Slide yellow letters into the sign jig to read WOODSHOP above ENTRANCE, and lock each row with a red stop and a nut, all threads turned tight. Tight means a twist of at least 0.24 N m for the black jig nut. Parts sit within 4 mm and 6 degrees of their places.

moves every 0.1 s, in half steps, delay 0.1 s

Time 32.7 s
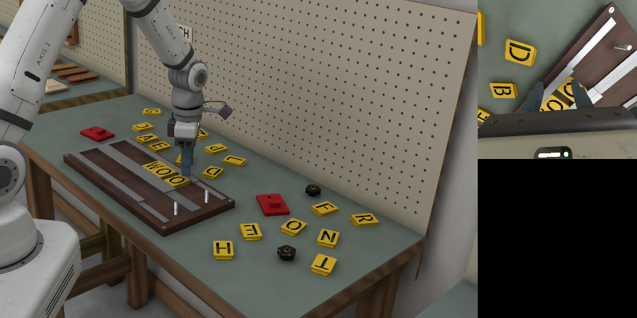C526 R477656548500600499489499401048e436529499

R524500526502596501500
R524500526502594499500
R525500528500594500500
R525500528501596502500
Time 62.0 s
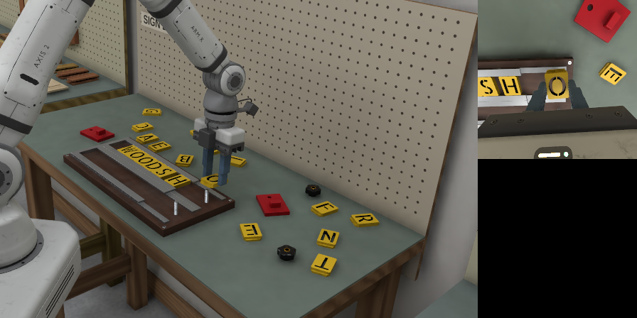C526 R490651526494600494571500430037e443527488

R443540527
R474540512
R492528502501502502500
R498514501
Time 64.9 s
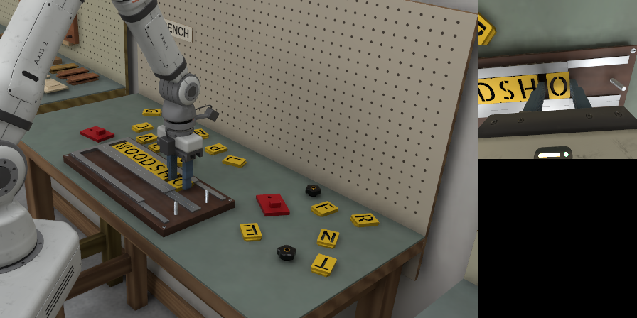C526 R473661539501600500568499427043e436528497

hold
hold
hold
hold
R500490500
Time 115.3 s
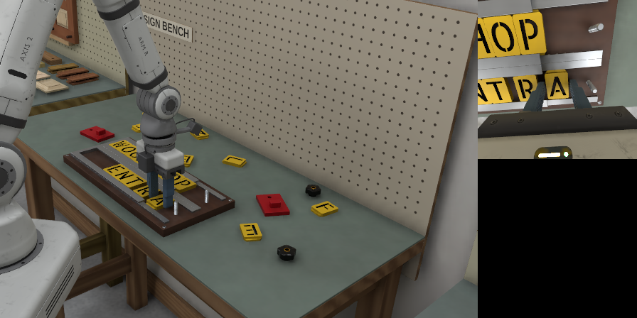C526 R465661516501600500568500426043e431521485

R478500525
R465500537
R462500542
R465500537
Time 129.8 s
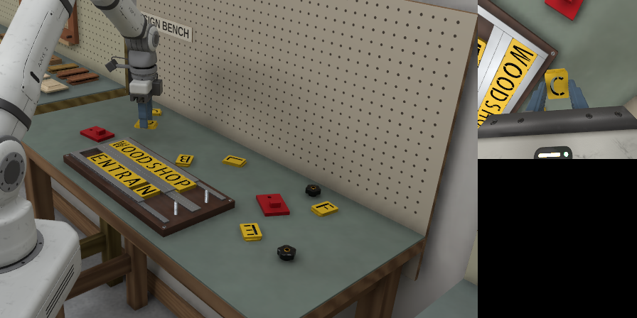C526 R446651596503600501520499598037e421542524

R530500373495600497500
R532500372496600499500
R532500372496600499500
R530500373496600499500
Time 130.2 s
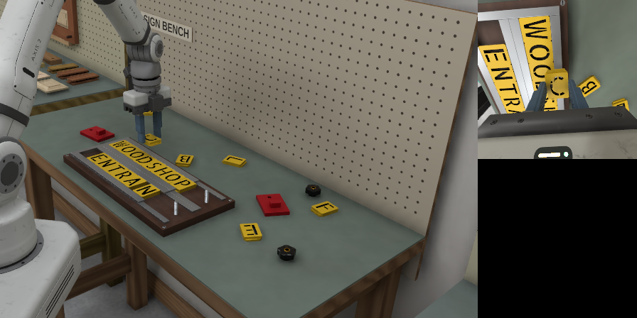C526 R452650570503600496578500563037e422531510

R530500373496600499500
R530500373496602499500
R532500372496602501500
R530504373496600501500
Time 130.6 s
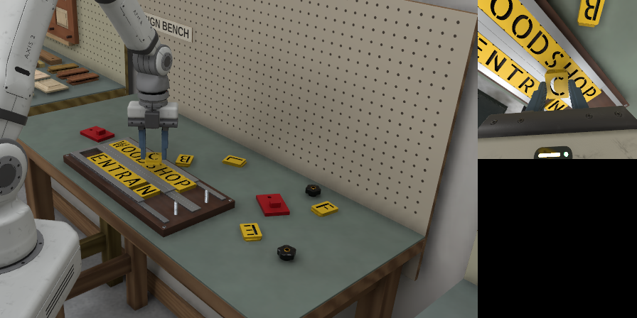C526 R458651545500600493600500497037e424524497

R530512375496598501500
R528528388496588501500
R523540408497572503500
R515540444496546501500
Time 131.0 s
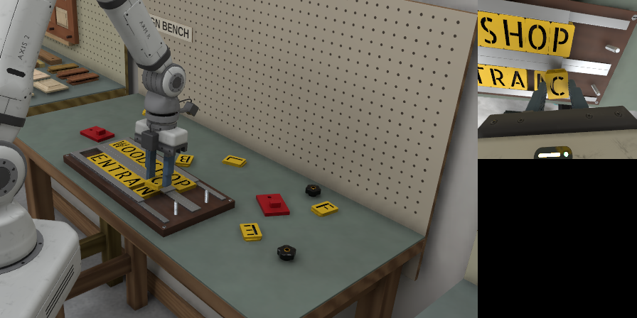C526 R463654521494600493578500438037e428520486

R507528475498522501500
R500514494
hold
hold
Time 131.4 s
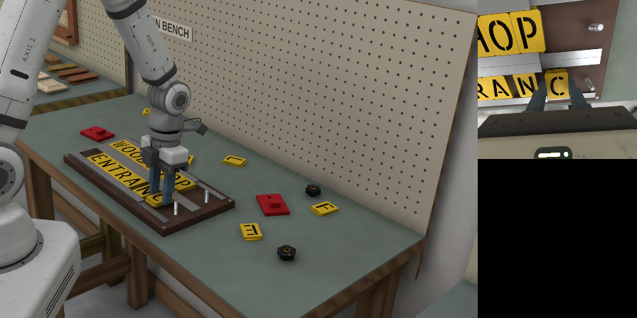C526 R465659516492599493568500426037e433522486

hold
R501502502
R502504501
R503504503
R506502505501502498500
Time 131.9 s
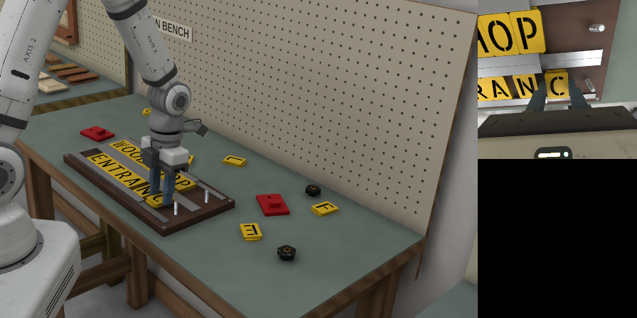C526 R465660516492599493568500427037e433522487

R503504503505502494500
R502504501509500489500
R502504501511500488500
R501504502509500489510
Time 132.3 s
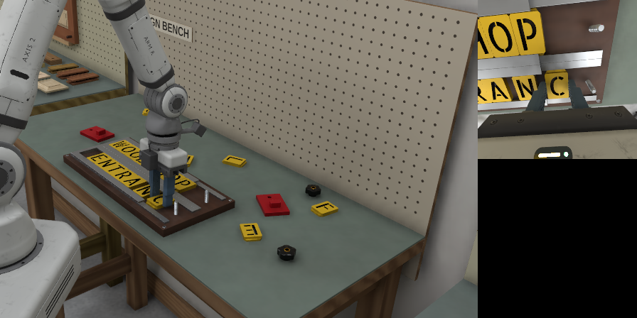C526 R465661516497600497568500426037e433522486

R500502500507500494506
hold
hold
R500500500
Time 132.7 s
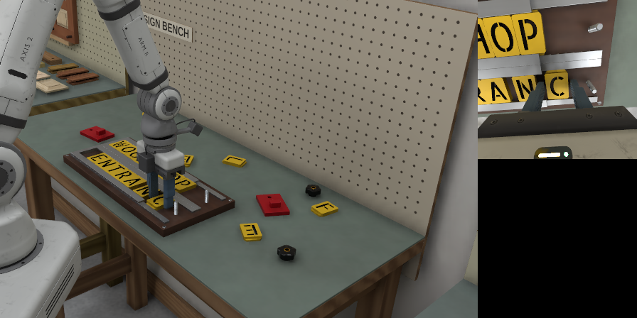C526 R465661516500600500568500426043e431521485

hold
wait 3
R491500511
R481500522
R468500534
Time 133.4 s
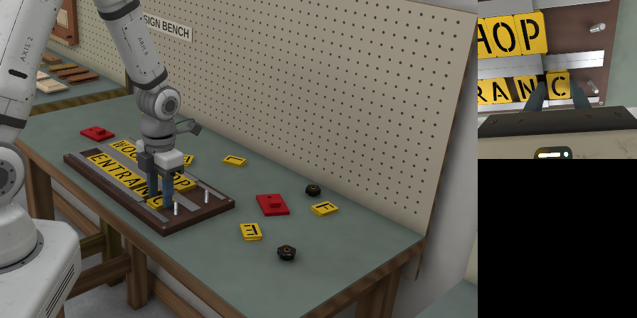C526 R464661518500600500568500426043e431521485

R462500540
R465500537
R473500529
R486498517
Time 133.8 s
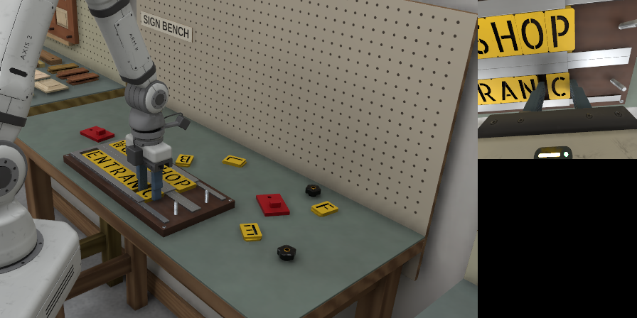C526 R457661525501600500568500426043e428521489

hold
hold
hold
R501490498500502500500
R505478496500506500500
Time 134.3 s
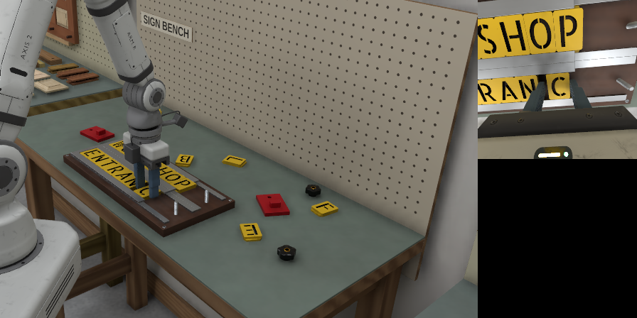C526 R456661526500600500568500426043e427521490

R524460489500524500500
R546452478500546500505
R569462465500570500500
R584480459500588500500
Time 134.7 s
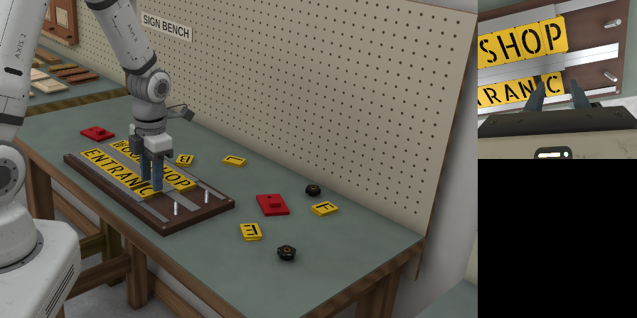C526 R460654524500600500555500416043e425519484

R591496455500596500500
R593500454500596500500
R591500455500596500500
R591500455500598500500
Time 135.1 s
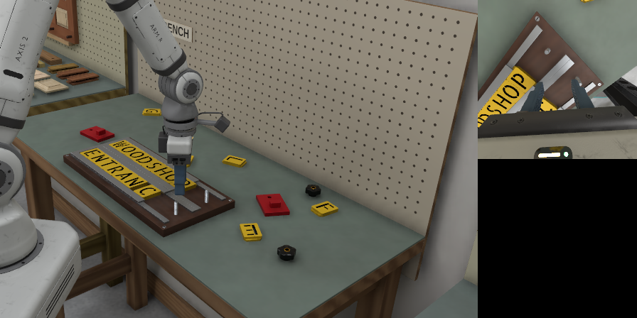C526 R478652515500600500495500400048e432520480

R591500455500598500500
R593502454500596500500
R593508454500596500500
R590518457500594500500
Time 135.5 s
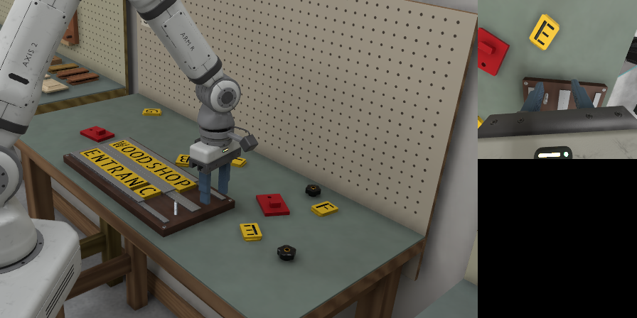C526 R496652507500600500433500426048e442523478

R577532463500582500500
R560542470499564498500
R534538482499538498500
R515524494499516498500
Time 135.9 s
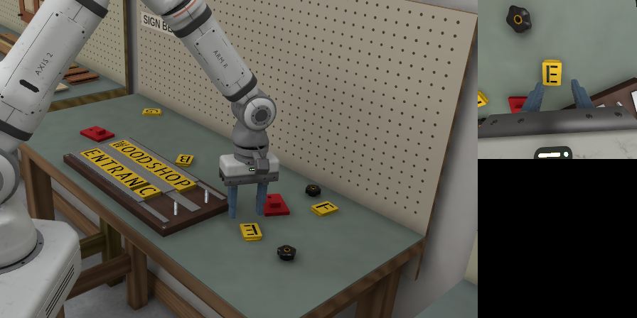C526 R512658499499600500404499474048e454530476

hold
hold
R500500500
hold
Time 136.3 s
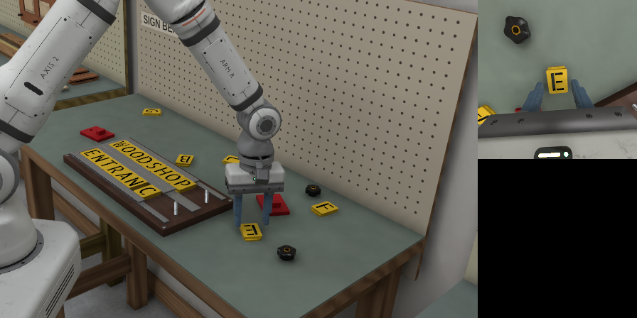C526 R514661498500600500402500481048e457532477

hold
R500504500
R499510502
R499520502
R498526501500500500493
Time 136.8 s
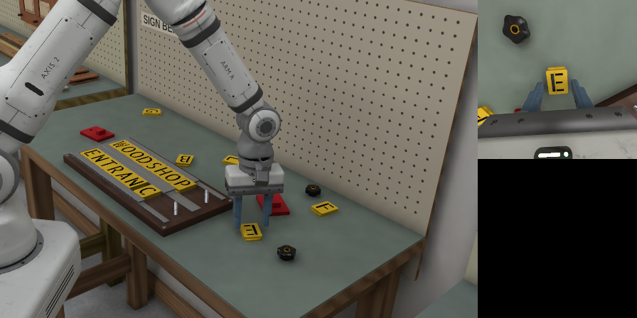C526 R514662498500600500402500480048e457532477

R500522500
R500516500500500500485
hold
hold
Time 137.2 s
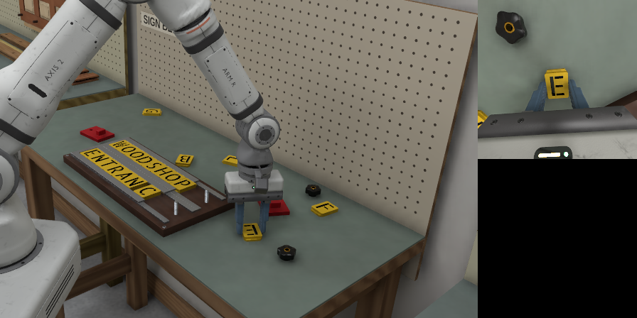C526 R514666498500600500402500480037e459534478

hold
R498504501500500500493
R492496502500494500500
R483484505502482501500
R464454512502456501500
R447432519502434501500
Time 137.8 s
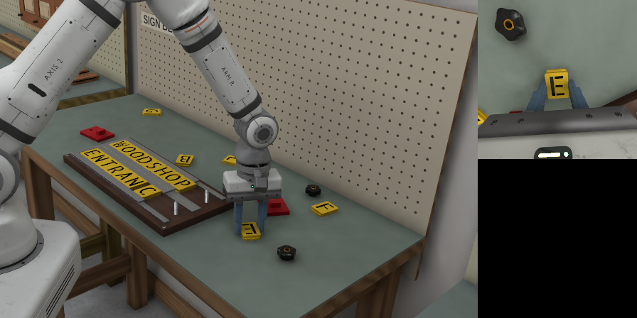C526 R512665499500600500403500475037e458533478

R434428525502418501500
R428444525503412503500
R428468525503410503500
R428488525501410504500
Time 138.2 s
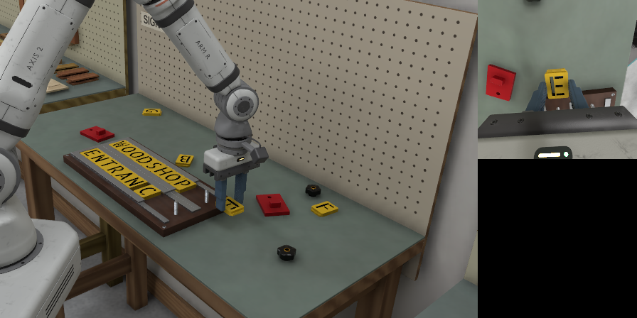C526 R500652503498600502428500430037e444524476

R427498527502410506500
R429500527500410506500
R429500527499410504500
R429502527499410504500
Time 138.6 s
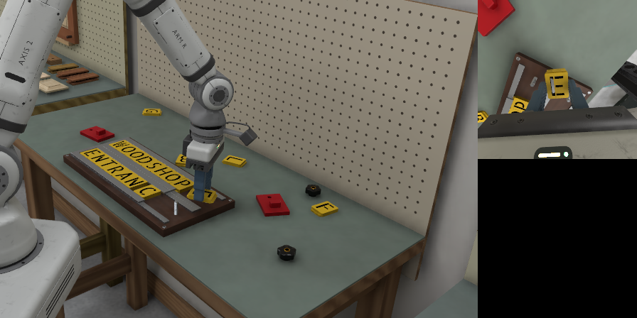C526 R486650508494600501483500401037e437521477

R427508527499410504500
R430516524499412504500
R440530522499424504500
R453540518499442504500
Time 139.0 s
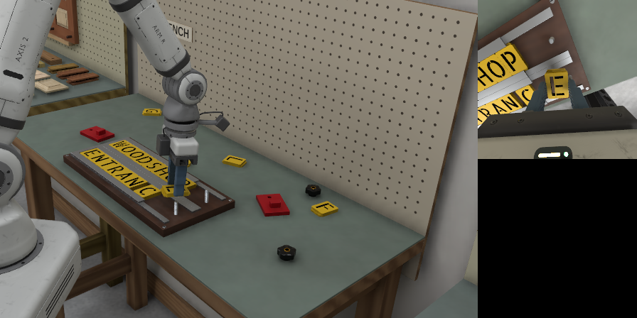C526 R471652514493600496544499410037e431520481

R472536510499466502500
R487524504500484500500
R498510501500496500500
hold
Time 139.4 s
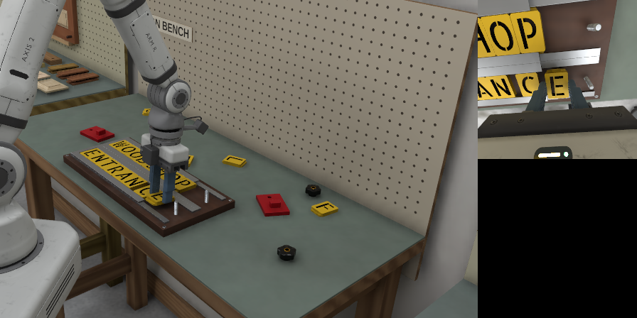C526 R464659516493599493568500426037e432522486

hold
hold
hold
R500502500
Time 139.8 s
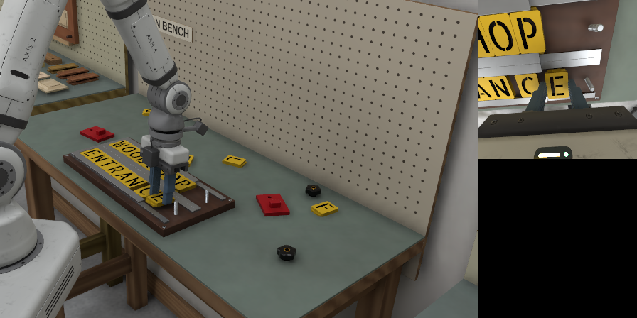C526 R465659516492599493568500426037e433522486

R498504501
R500504500
R503502503501500498500
R503502503507500494500
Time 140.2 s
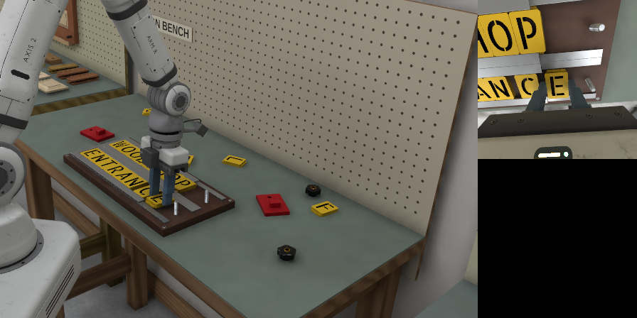C526 R465660516492599493568500426037e433522487

R500504500510500491500
R500504500509500489500
R499504498508500491510
R498502499505500494506
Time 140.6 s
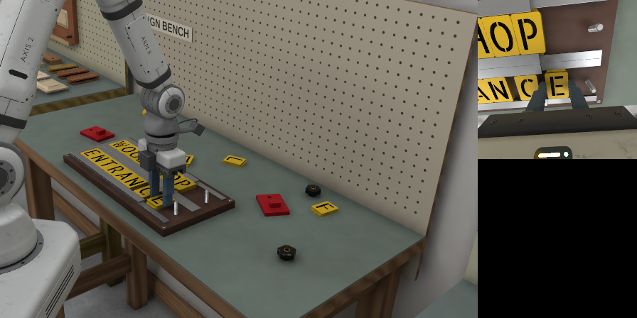C526 R465661516499600498568500426037e432521485

R499500498
hold
hold
hold
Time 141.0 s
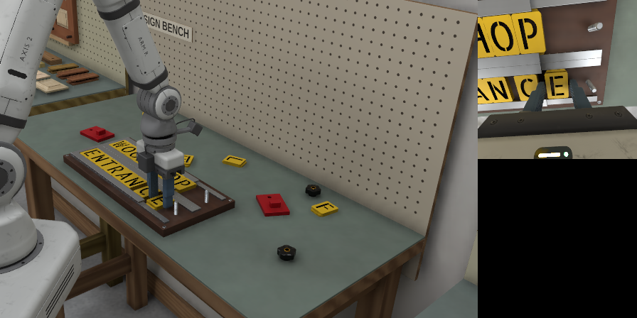C526 R465661516500600500568500426043e431521485

R500496500
R500492500
R500490500
R500490500
R503494497
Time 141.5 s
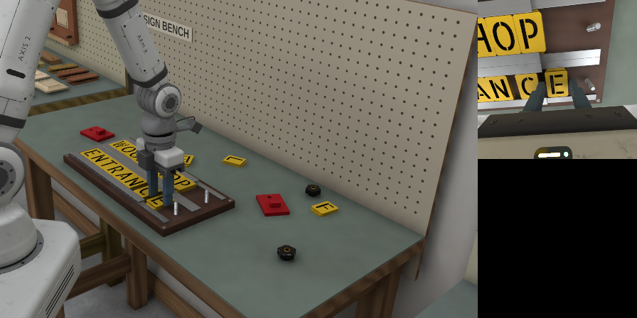C526 R465659516500600500568500426043e430521484

R508498491500500500460
R511500488500500500460
R511500488500500500460
R507500494500500500462
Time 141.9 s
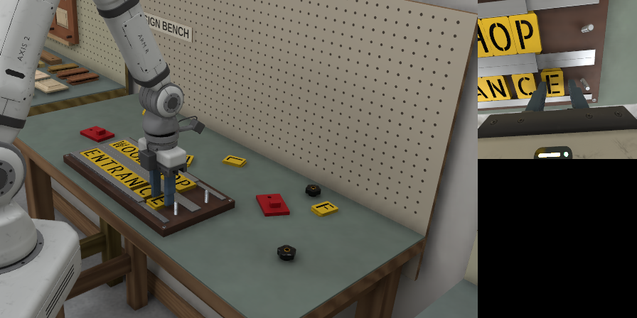C526 R466659514500600500568500426033e430520483

R503500497
R506500492
R513500486
R516500483
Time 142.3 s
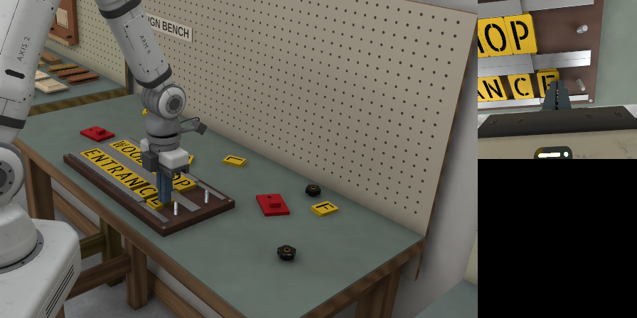C526 R467659513500600500568500427000e431520482

R516502483
R509510489
R505516494
R499514502
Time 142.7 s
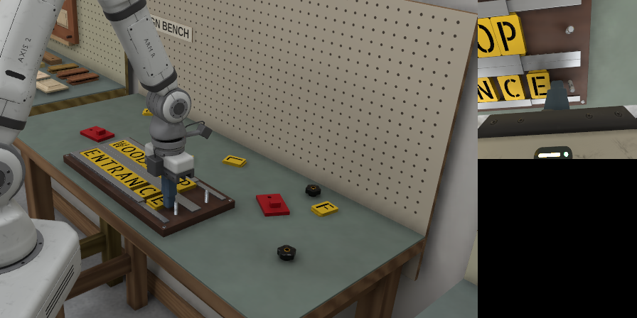C526 R470660510500600500568500426000e433521481

R496506507
R487502514
R481500520
R476500526
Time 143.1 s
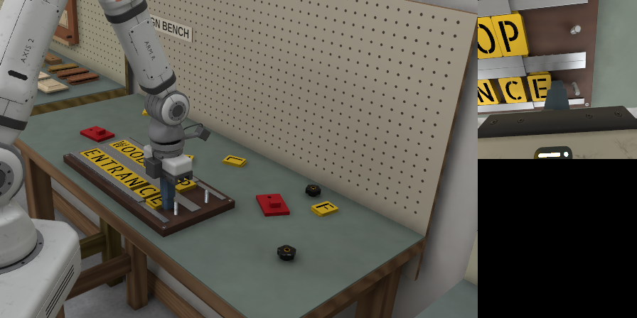C526 R469662512500600500568500426000e434522483

R476500526
R482500518
R491500511
hold
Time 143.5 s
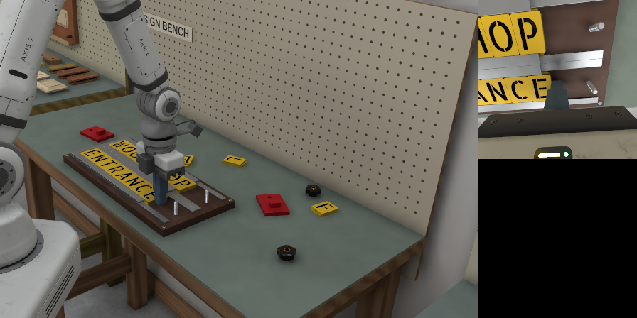C526 R465662516500600500568500426000e432522485

hold
hold
R500490500
R504476499500496500500
R519458501500478500500
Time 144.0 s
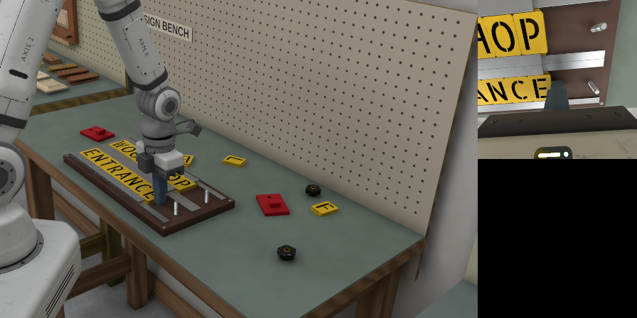C526 R464661517500600500568500426000e431521485

R537448504500456500524
R556458507500434500500
R569476507500418500500
R577494507499410498500
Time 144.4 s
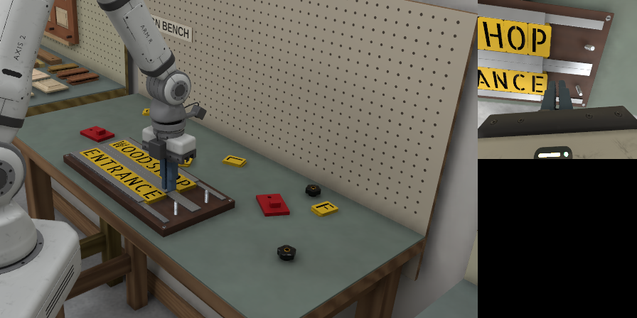C526 R471652517500600500585500447009e429519481

R579498506499408498500
R576500505499408498500
R577500507499408498500
R577500507499408498500
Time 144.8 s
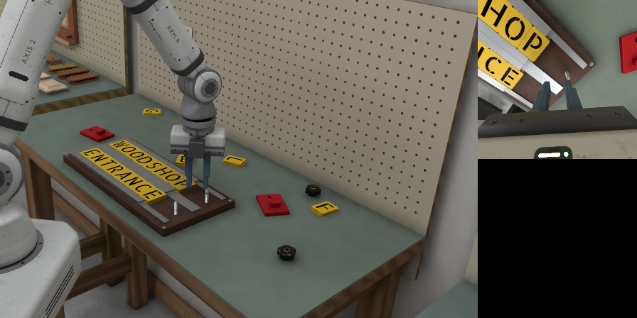C526 R486651519500600500600500507024e437523483

R575500508499408498500
R575500508499408498500
R577500507499408498500
R577500507499408498500
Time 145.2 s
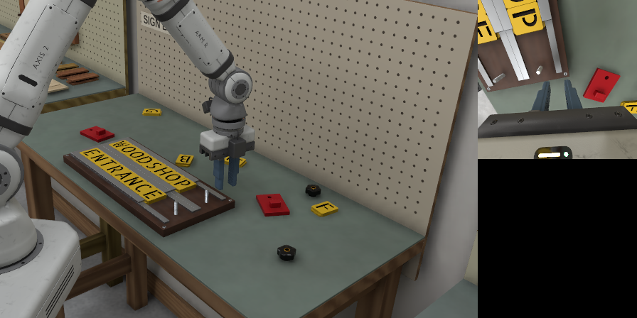C526 R501652520500600500576500565024e446527485

R577500507499408498500
R575502508499408498500
R573506506499412498500
R564520505499424498500
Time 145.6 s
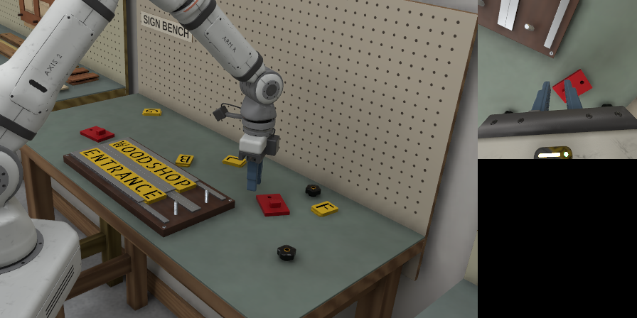C526 R517652522500600500522500597024e455534487

R551530504500440500500
R530530504500464500500
R513520501500484500500
hold
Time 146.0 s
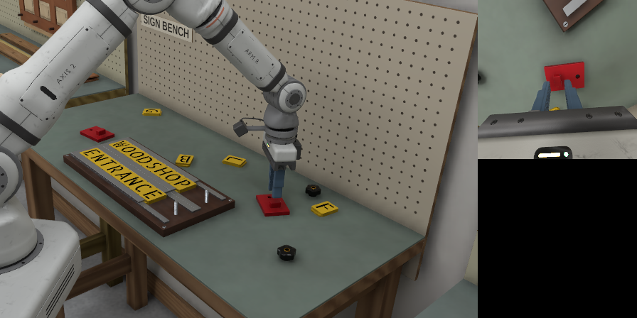C526 R527657523499600500480500598024e463541489

R500502500
hold
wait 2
R498504501
R498510501
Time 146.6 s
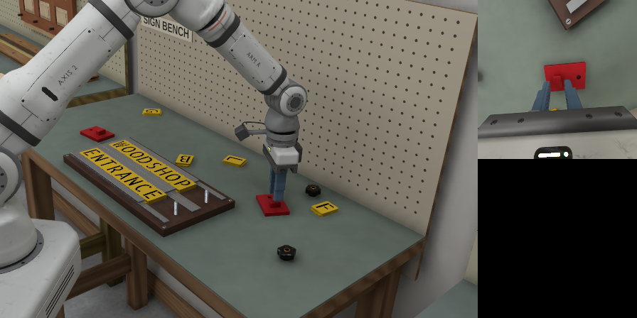C526 R528658523499600500478500598024e463541489

R500522500500498500500
R500528500500498500493
R499526498
R500516500
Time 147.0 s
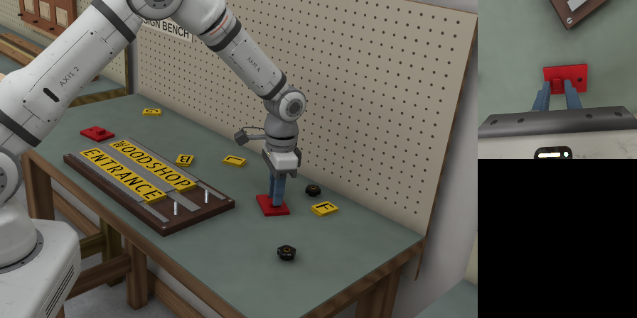C526 R528662523499600500477500597024e465543490

hold
R500502500
hold
R500500500500500500491
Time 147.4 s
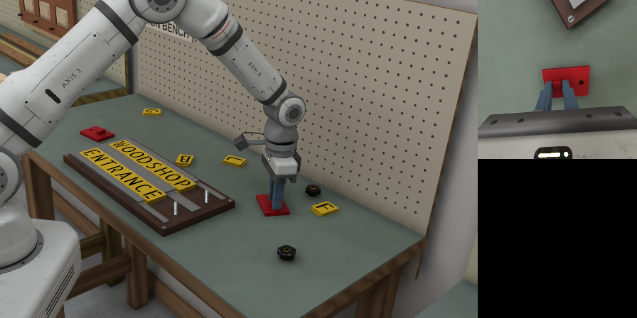C526 R528664523499600500477500597017e466544490

R500500500
hold
hold
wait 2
R496490499499510498500
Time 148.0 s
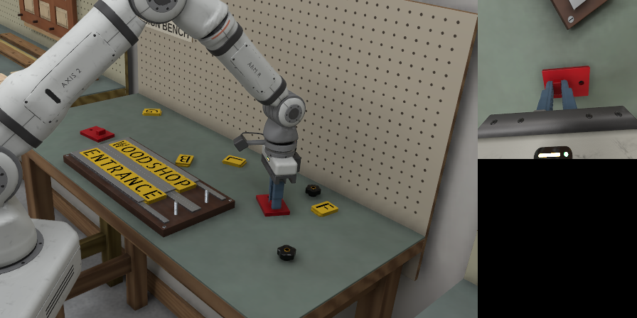C526 R527664523499600500477500597013e465544490

R488478501499522498500
R472452504501548498500
R456434506502570499500
R446434507500588500500
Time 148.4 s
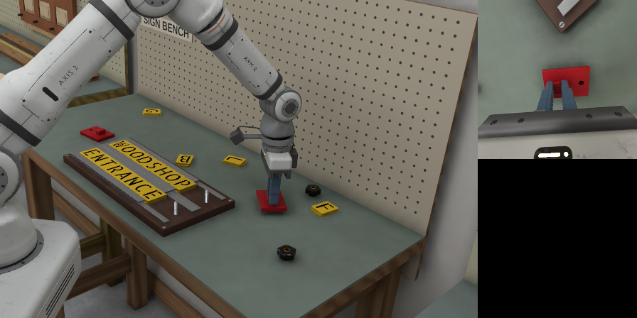C526 R525660523501600500493500600013e462541489

R441454506500594500500
R443478506498596499500
R443492506498598499500
R442498508498598499500
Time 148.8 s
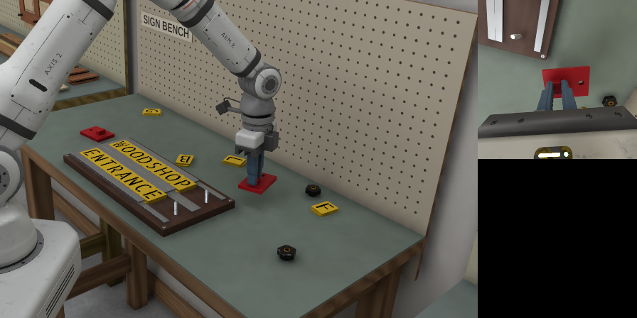C526 R514650524502600499553500585013e452532487

R442500508500598500500
R441498506500598500500
R443498506498598501500
R444500508498598501500
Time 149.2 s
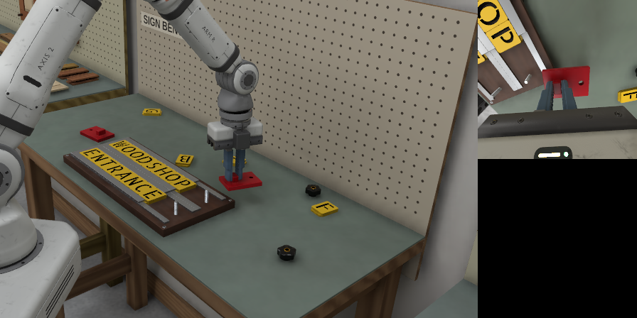C526 R502650526501600496595500532013e445528488

R442500508498598501500
R441500506499598502500
R443498506499594502500
R452500506499582502500
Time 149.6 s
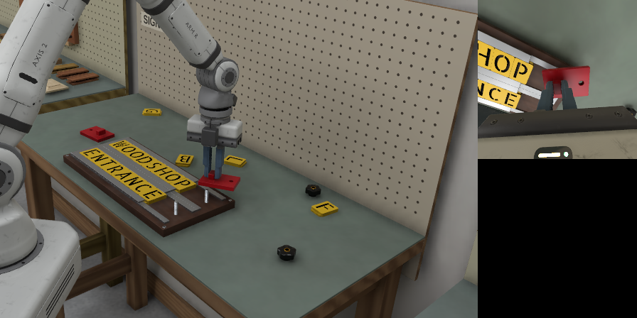C526 R491650527498600495594500466013e440526488

R462498505499564502500
R478498502501540502500
R492500500
R498500501500504500500
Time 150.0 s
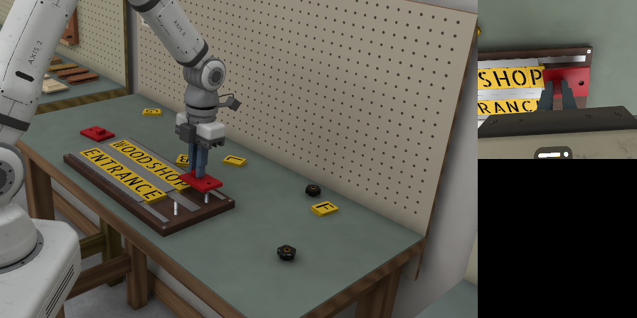C526 R483650528495600495569500428013e437524488

hold
hold
hold
R502504499
